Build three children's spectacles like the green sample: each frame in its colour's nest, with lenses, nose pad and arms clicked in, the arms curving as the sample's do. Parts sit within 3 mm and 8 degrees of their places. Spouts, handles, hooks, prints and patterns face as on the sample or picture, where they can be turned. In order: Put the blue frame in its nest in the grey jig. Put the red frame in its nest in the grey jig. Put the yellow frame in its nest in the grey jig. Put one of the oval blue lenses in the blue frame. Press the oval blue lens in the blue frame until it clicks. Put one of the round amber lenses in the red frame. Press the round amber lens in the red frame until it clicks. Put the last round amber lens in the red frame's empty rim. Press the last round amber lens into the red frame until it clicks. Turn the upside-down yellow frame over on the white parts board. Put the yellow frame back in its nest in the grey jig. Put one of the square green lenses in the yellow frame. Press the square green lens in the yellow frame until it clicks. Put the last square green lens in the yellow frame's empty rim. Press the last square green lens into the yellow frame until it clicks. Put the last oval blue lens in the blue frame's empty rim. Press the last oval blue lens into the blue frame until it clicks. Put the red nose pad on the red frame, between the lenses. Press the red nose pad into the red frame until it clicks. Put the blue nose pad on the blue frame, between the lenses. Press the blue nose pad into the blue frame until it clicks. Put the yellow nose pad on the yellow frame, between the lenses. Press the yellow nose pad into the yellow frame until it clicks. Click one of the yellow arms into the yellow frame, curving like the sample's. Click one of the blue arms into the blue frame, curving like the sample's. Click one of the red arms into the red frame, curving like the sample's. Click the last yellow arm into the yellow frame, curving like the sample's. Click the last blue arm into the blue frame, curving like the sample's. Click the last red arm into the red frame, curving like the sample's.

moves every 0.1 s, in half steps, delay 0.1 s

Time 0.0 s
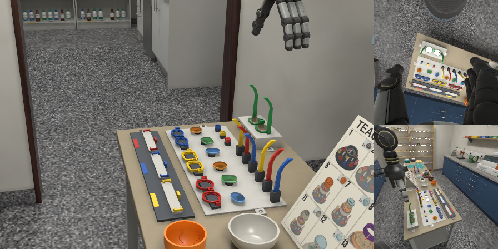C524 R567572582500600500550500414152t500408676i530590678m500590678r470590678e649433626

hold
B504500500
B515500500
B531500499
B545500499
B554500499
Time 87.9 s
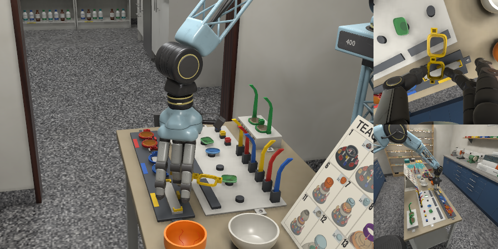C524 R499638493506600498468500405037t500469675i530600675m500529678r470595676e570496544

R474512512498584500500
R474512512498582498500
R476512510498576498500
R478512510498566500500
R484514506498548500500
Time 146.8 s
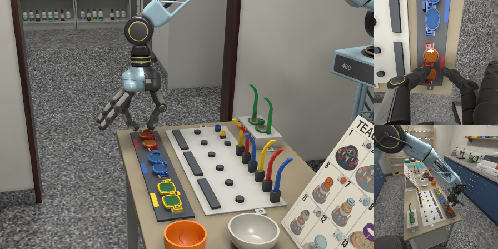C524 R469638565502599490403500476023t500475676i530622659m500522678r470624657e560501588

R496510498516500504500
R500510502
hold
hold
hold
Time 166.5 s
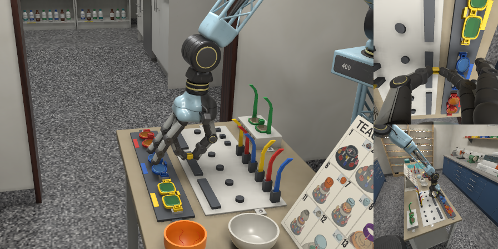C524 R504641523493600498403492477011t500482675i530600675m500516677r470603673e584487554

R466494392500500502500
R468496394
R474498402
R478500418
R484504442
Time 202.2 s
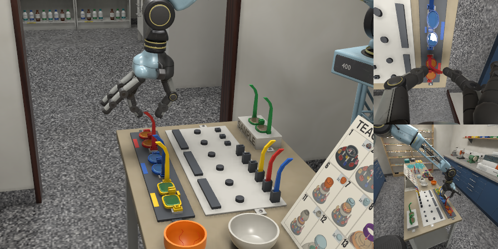C524 R475620551491600498403490476034t500470676i530624657m500528678r470624657e576486571

R534460482
R566472472
R590486462
R602494458500500502500
R604500458
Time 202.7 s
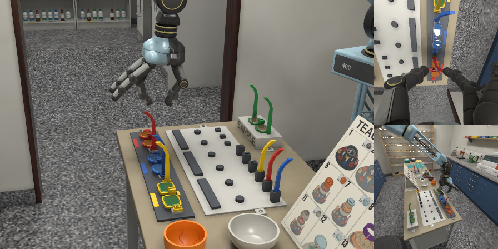C524 R485610545490600497403490476034t500470676i530624657m500528678r470624657e585477570

R606500458
R606500458500500500500
R604500458
R604498458500500500500
R604500458500500500500
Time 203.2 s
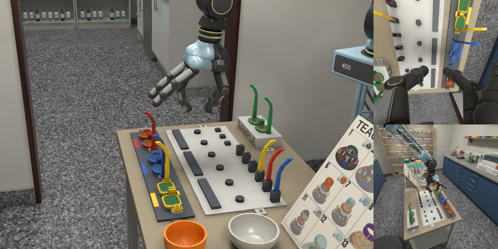C524 R513610534488599497404488476034t500470676i530624657m500528678r470624657e603465566

R606500458
R606500458500500500500
R604502456
R604504456500498502500
R596512460
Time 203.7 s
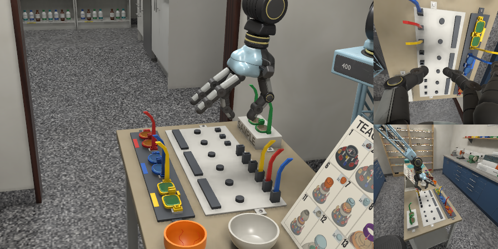C524 R543610522487599497404487477034t500470676i530624657m500528678r470624657e623457563

R588520466
R560536476
R528548486
R498560492
R476566492t500501500
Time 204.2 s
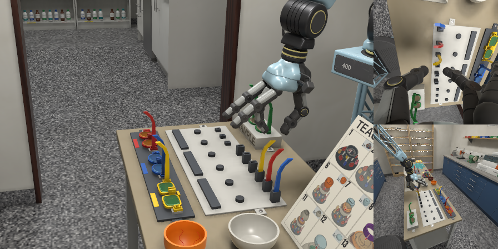C524 R559619516486599497404486476034t500470676i530624657m500528678r470624657e625459556

R470562492t500504500m500496500
R476554494t500505500
R482538498m500496500
R490528498t500502500
R496514500t500512496i500497503m500481494r500496503
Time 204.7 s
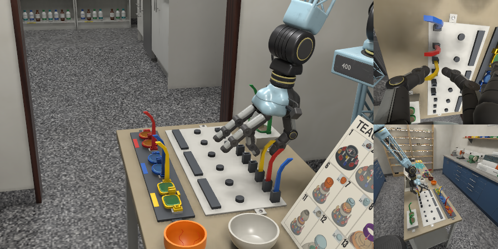C524 R553633514487599497404486476026t500474676i530624657m500524678r470624657e615467549

R500506500t500501500i500501500m500499500r500501500
Rt500507498i500499502m500491497r500499501
Rt500496502i500501499m500508503r500503498
Rm500505502
Ri500502498
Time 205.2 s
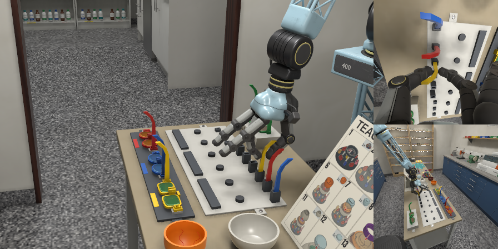C524 R553634514487599497404486476012t500480674i530624658m500516676r470624658e615468549

hold
hold
R498502500498502502500
R498504500498502504500
R500506500498500504500
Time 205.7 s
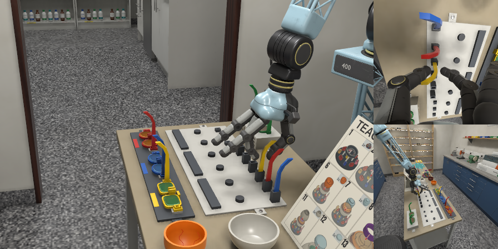C524 R553634514486599496404485477022t500476676i530623658m500521678r470625657e615468549

R500506500t500502500i500502498m500499500
R500506500500500502500t500505500m500495500
hold
Rt500505500i500502498m500495500
R500500500t500505500m500495500
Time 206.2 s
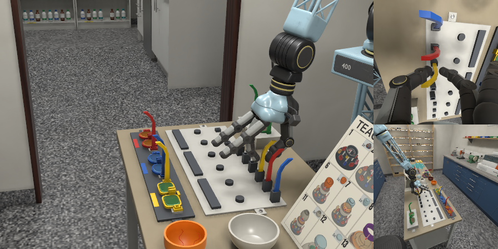C524 R553636514484599496404483477014t500480676i530622659m500517678r470625657e615468548

Rt500505500m500495500
Rt500505500m500495500
Rt500501500m500499500
Rt500514493i500501499m500477489r500498502
Rt500528484i500498502m500457472r500494505
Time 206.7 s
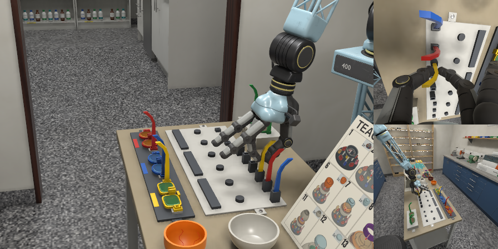C524 R553636514484599496404483477005t500485676i530622660m500513678r470625657e615468548

Rt500538475i500494505m500446456r500491507
R500498500i500492506m500447457r500492507
R500486500i500491506m500446458r500492506
R500472500t500536477i500494504r500492506
R500460500i500498501r500492505
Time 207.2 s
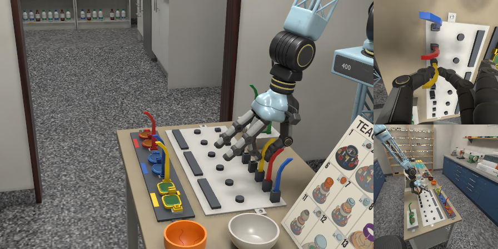C524 R553633513484599496404483477001t500487674i530607671m500512677r470613667e616467549

R498458500500496500500r500492505
R490468494500484500500i500503498r500492505
R480482488500468498500m500446457r500492505
R468492480500450498500
R458498476502438498500
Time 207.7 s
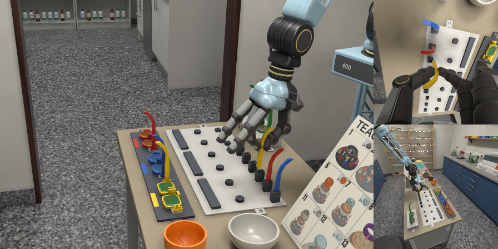C524 R550626512485599493409483462001t500487674i530604673m500512677r470602673e617464554

R454500472502430498500
R452502468500426498500
R452502468500424498500e430528538
R450500470500424500500e430532536
R452500468500424500500e430536534
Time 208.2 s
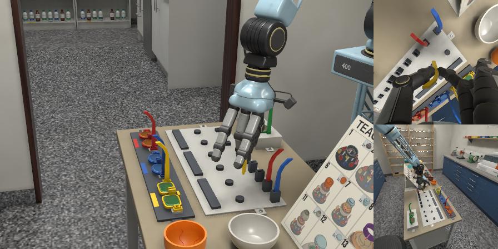C524 R537626503493599487458486411001t500487674i530604673m500512677r470600675e596471565

R450500468500424498500e430540532
R450502468500424498500e432546526
R452502466500424500500
R452502468500424500500
R452500468500424500500
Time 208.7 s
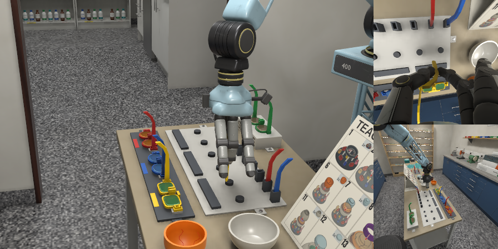C524 R525626494503599488525487404001t500487674i530604673m500512677r470600675e579483571

R450500466500424500500
R452500466500424502500
R452502466500424502500
R452502466500424502500
R452502466500424502500
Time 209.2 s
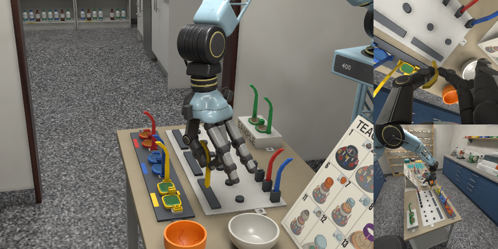C524 R512626486510599493581488442001t500487674i530605673m500512677r470600675e566499570

R452502466500424502500
R454500466500424502500
R454502466500424502500
R460504468500432502500
R466506474500444502500
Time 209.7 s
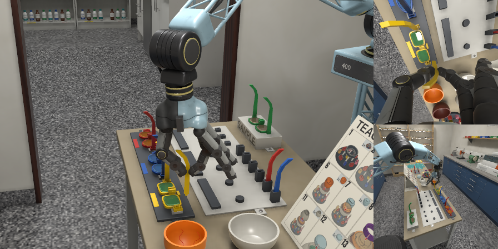C524 R500627477511599501599489506001t500487674i530605672m500512677r470600675e559517563

R478510482500464502500
R488514492500480502500
R496512498
hold
hold
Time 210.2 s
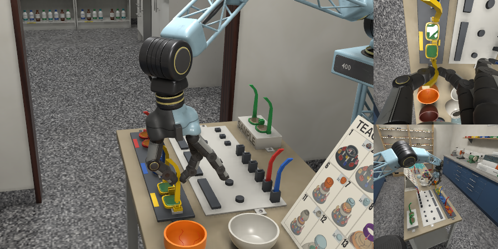C524 R497629475510599503597490524001t500487674i530605672m500512677r470600675e557524560

hold
hold
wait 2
R498506502500500498500
R498514502500500496500t500535478m500446456
R498520502500500496500
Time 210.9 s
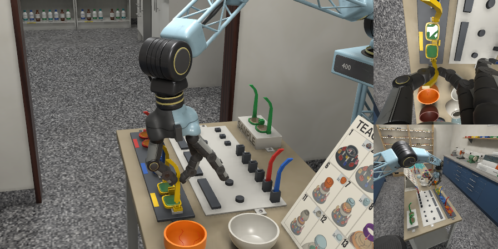C524 R496631475511599503596489524001t500487674i530605672m500512677r470600675e557525559

R500518500
R500518500
R500518500
R500520500
R500522500
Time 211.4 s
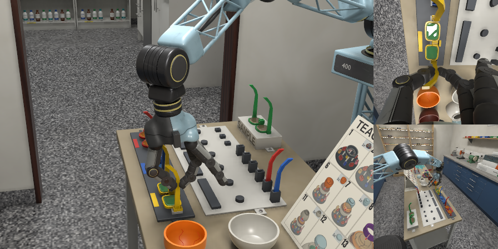C524 R496633475512599502596488524001t500488674i530605672m500512677r470600675e556527559

R500524500
Rt500535478m500446459
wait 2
R500516502
R500510502t500527485i500502498m500456472
R500506500t500510496i500501499m500483493
R500502500t500499500i500501500m500499500
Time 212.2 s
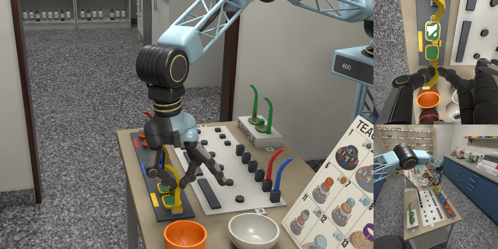C524 R496633475512599502596488524002t500488674i530602674m500513677r470600675e556527559

Rm500499500
Rm500499500
Rt500500499m500500499
Rt500497500m500502500r500502499
Rt500491501i500508495m500507500r500509494
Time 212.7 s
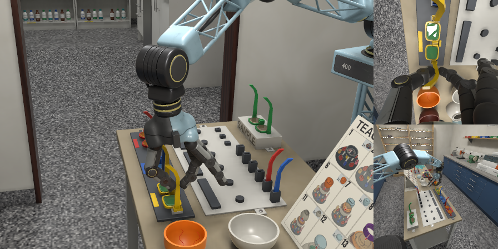C524 R496633475512599503596488524007t500486674i530605672m500516678r470600675e556527559

Rt500489502i500513491m500508500r500514491
Rm500506500r500518487
R500496500t500497501i500508494m500502500r500515489
R500488500t500496501i500506495m500503501r500511491
R498476500t500495500i500505495m500505500
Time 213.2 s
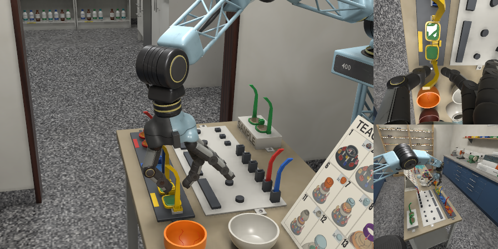C524 R496633475512599503596488524024t500476676i530618663m500523678r470621660e557527559

R492462500t500495500i500505496r500504497
R486452498i500505496m500503500
R478442494i500503497
R472436492i500504496
R480444494i500503497
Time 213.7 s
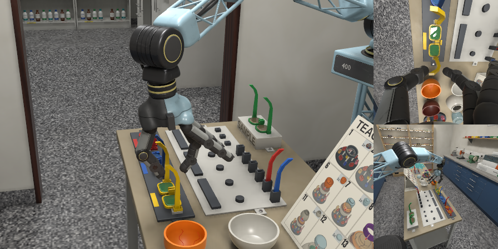C524 R493621474512599502596488524033t500471676i530622660m500527678r470625657e558525558

R496460498
R528476506
R556484514
R582492520500500502500
R594496522
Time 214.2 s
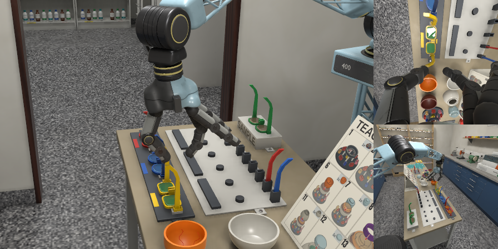C524 R498613476511599503596488524033t500471676i530624657m500527678r470625657e560517560

R604500524500500502500
R608498526
R612498528500500500500e534428540
R612498527500500500500
R610500526500500500500
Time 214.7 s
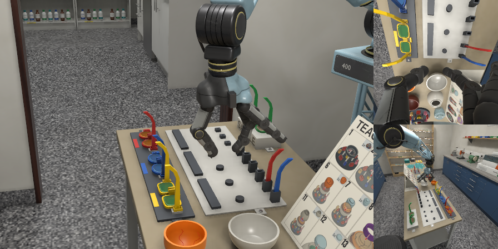C524 R526613482509600502597491524033t500471676i530624657m500527678r470625657e568495571

R610498524
R610498526500500500500
R608500526500500500500
R598506524500500500500
R584512518500500500500
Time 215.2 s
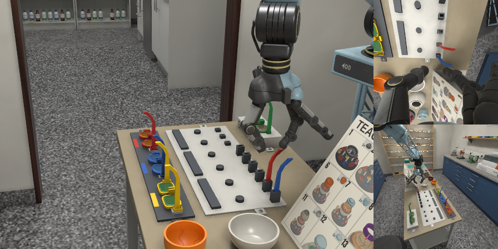C524 R557614489506600501597493524033t500471676i530624657m500527678r470625657e583477577

R554522512
R526534506
R494550498
R474562494t500501500m500499500
R470562492t500504500m500496500
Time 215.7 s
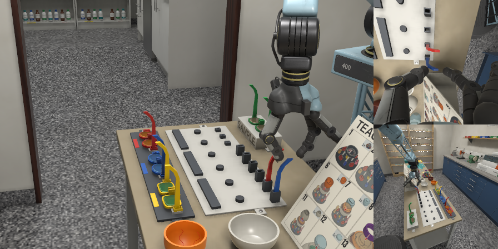C524 R563622491507600502597493524033t500471676i530624657m500527678r470625657e583477575

R476552494m500495500
R484538498t500504500m500495500
R490528498t500507498i500498502m500489496r500499501
R496516498t500500501i500501500m500499500r500500499
R498506500t500502499i500500501m500497499
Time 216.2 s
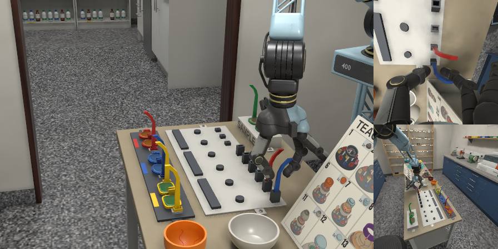C524 R558634489507600502597493524019t500476675i530624657m500519676r470624657e576486571

Rt500510497i500496503m500486495r500498502
Rt500500501i500500499m500502501r500505496
Rt500498501i500502498r500505496
Rm500510504
hold
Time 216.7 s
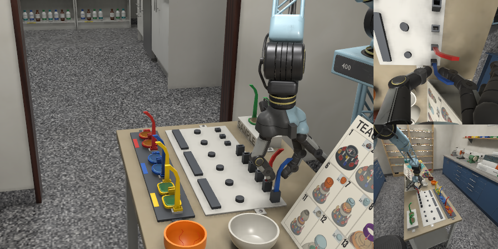C524 R558634489507600502597493524019t500477675i530625657m500520678r470624657e576486570

hold
R500504500
R502510498498500502500t500501500m500498500
Rt500504500m500495500
R500504498m500494500
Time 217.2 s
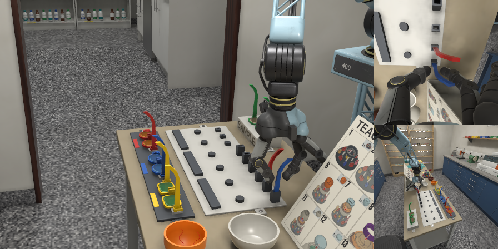C524 R558635489506600501597494524021t500477676i530625656m500521678r470625657e576486570

Rt500504500m500494500
Rt500504501m500494500
Rt500504501m500494500
Rt500505500m500494500
Rt500503500m500497500
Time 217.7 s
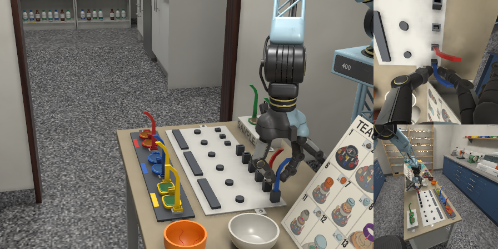C524 R558636489506600501597494524007t500482676i530625656m500513679r470625657e576487570

Rt500515493i500496503m500477488r500497503
Rt500529484i500493506m500457471r500494505
Rt500539474i500493506m500445454r500493506
R500498500t500538475i500492506r500493506
R500486500t500538476i500492506m500445455r500492506
R500472502t500537477i500492506r500492506
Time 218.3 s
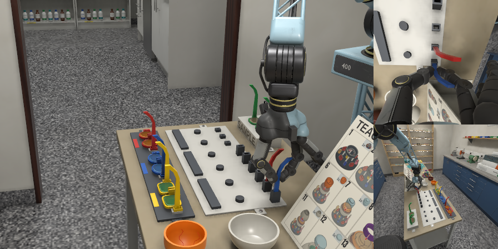C524 R558635489506600501597494524001t500486675i530618662m500510678r470619662e576487570

R500456502500502500500i500492505r500492506
R496448506500506500500i500492505r500492505
R480452514500522498500i500492505
R466464524500540498500i500492505r500497502
R450478534500556498500i500492504r500496502
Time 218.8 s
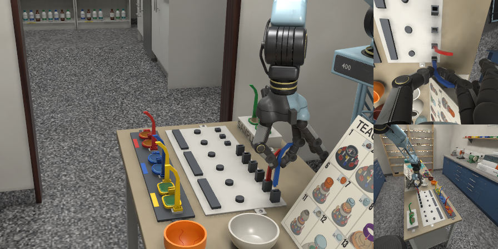C524 R555624491506600500599494513001t500486675i530605671m500510678r470606671e580480575

R444488540500564500500i500492504r500495502
R442494542500568500500i500494503r500497502
R440494542500570500500i500496502r500496502
R440494542500570500500r500496502
R440494542500568500500r500498501
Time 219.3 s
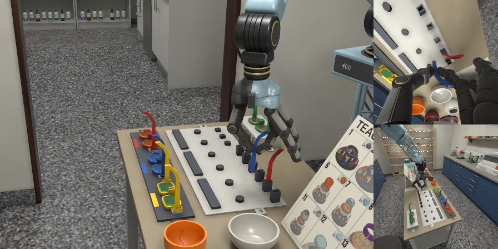C524 R542621500506600496592493461001t500486675i530596676m500510678r470602673e582477579

R442494542500568500500r500498500
R442494542500570500500
R442494542500570500500
R440494542500568500500r500497501
R440494542500568500500
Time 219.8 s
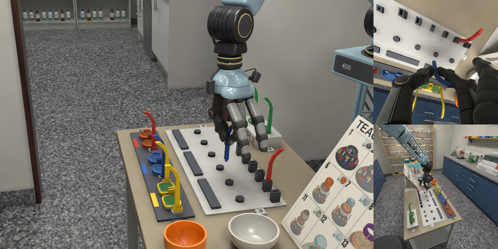C524 R526620511503600493550492414001t500486675i530595676m500510678r470597675e583475581

R442494542498568500500
R442494542498568502500
R442494542500568502500
R442494540500570500500
R442494540500570500500
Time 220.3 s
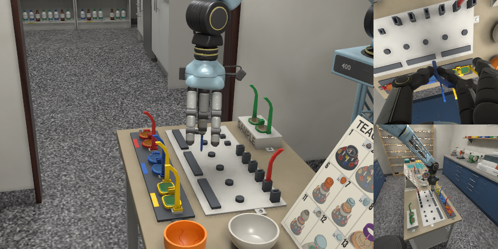C524 R509618523498600491484491402001t500486675i530595676m500510678r470595676e583475580

R442494542500568500500
R444496540500568502500
R444498538500566502500
R446500538500564502500
R450506536500558502500
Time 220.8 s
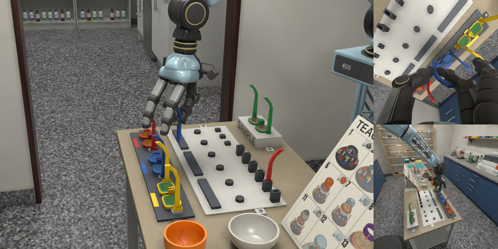C524 R495617532493600493434490426001t500486675i530595676m500510678r470595676e582477577

R454512532500554502500
R458520528500548502500
R464526524500542502500
R472536520500534502500
R480540514500524502500
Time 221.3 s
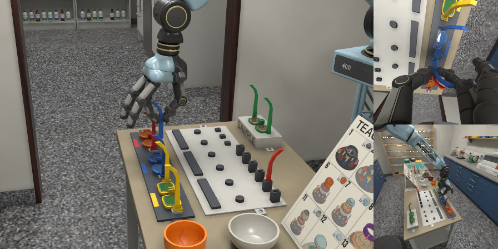C524 R484621540490599496407490465001t500486675i530595676m500510678r470595676e578483572

R490538508500512502500
R496528504
R500514500500500500500
R500504498500500500500
hold
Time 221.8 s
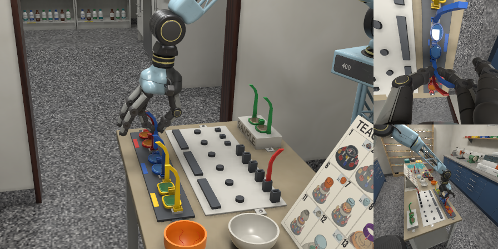C524 R481629542490599497404489476001t500486675i530595676m500510678r470595676e575488570

hold
hold
hold
hold
R500506502500502498500
R500514504500502496500
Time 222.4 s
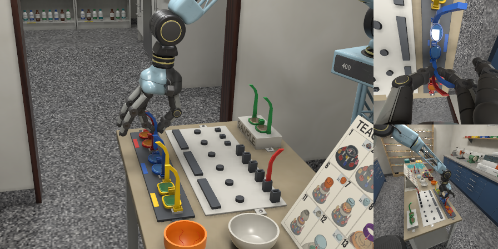C524 R481629542490599498403489476001t500486675i530595676m500510678r470595676e574488570

R498518502
R500518500
R502518500
R502518500
R500520502
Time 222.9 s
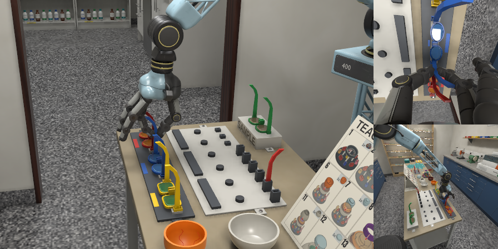C524 R480633542491600498403490477001t500486675i530595676m500511678r470595676e573490569

R500524500
hold
hold
R500516500
R500510500t500529484m500455470
R500506500t500510496m500483493
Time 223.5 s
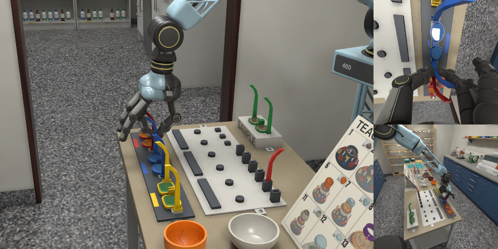C524 R480633542491600497403490477001t500486674i530595676m500511677r470595676e572491569

R500502500t500499500m500499500
R500500500m500500499
Rm500500499
Rt500500499m500500499
Rt500498500m500502500
Rt500492500i500510495m500508500r500510495
Rt500489500i500517491m500511500r500516491
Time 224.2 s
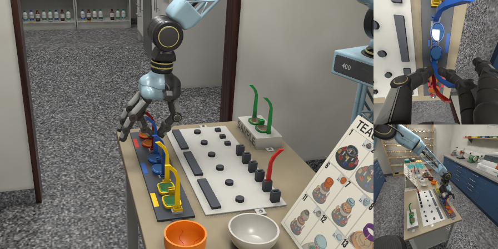C524 R480633542491600498403491476008t500483675i530595676m500514678r470595676e573491569

Rt500490501i500517490m500508500r500517491
Rt500497501i500516489m500503501r500516490
R500490500t500497501i500514489m500503501r500513491
R498478500t500495500i500511491m500505500r500511491
R494462498t500496500i500507494
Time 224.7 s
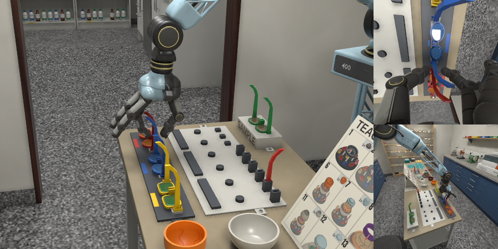C524 R480633542491600498403491476026t500474676i530617663m500523678r470617663e573490569

R486452498t500498500i500504497
R476438494r500502498
R470430492
R484434490
R506448490
